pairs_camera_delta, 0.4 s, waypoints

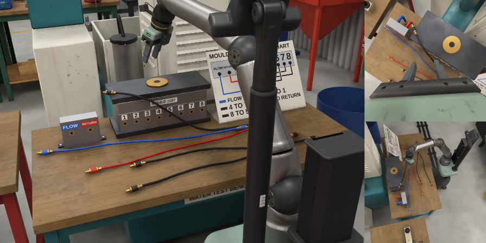R -113 -229 1414, -31 72 62, 55 -40 74, 46. Camera 774, -3 -89 -46

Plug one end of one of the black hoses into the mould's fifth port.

position x=-104 y=+40 z=+58 rotation rx=+2.9 ry=-13.1 rz=+0.7 grip=-13
